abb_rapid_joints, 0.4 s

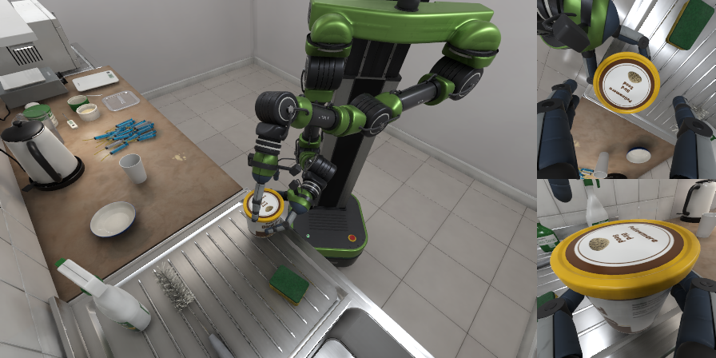R joints 0 -6 136 -31 -58 124, 514 -397 130, 36 -89 -27, -93 -37 0, 90, tips 0 -53 146, 12 55 147, -12 55 147. L joints -59 78 38 -26 -85 -142, 512 -398 229, 0 0 -100, 96 -27 0, 126, tips 0 75 145, 12 -74 147, -12 -74 147. Torso joints 496. Camera 941 -386 765, -67 0 -74, -4 100 3
T_ROB_R: MoveAbsJ [0.3,-5.8,135.8,-31.4,-57.7,124.3], vmax, fine, tool0;
T_ROB_R: g_MoveTo 90.4;
T_ROB_R: Set_thumb [0.0,-52.6,145.7];
T_ROB_R: Set_index [11.5,55.0,147.1];
T_ROB_R: Set_middle [-11.5,54.8,147.1];
T_ROB_L: MoveAbsJ [-58.7,78.2,37.8,-26.1,-85.1,-141.6], vmax, fine, tool0;
T_ROB_L: g_MoveTo 126.1;
T_ROB_L: Set_thumb [0.0,75.2,145.4];
T_ROB_L: Set_index [11.5,-74.1,146.5];
T_ROB_L: Set_middle [-11.5,-74.1,146.5];
Set_torso [496.2];

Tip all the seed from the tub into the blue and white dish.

T_ROB_R: g_MoveTo 75.8;
T_ROB_R: Set_thumb [0.0,-22.6,143.0];
T_ROB_R: Set_index [11.5,27.7,146.0];
T_ROB_R: Set_middle [-11.5,27.5,146.0];
T_ROB_L: MoveAbsJ [-59.0,75.2,37.3,-28.1,-83.6,-137.0], vmax, fine, tool0;
